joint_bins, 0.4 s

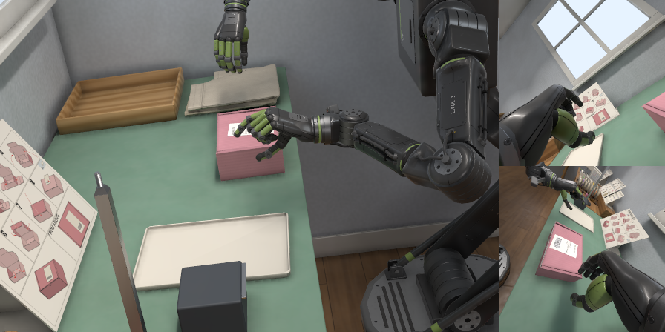R joints 88 55 -78 93 111 -68 -36, 501 -197 962, 1 3 -100, 32 95 3, 43, tips 15 18 124, 21 76 126, 4 76 125, -12 77 122, -27 78 109. L joints 18 59 -49 133 136 60 -91, 486 217 925, 85 0 -53, -53 2 -85, 38, tips 15 -11 124, 15 -83 126, 7 -44 74, -10 -40 66, -22 -39 59. Torso joints 349. Base. Camera 416 1632 1598, 5 -89 -46, -99 1 -14

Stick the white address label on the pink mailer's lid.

done
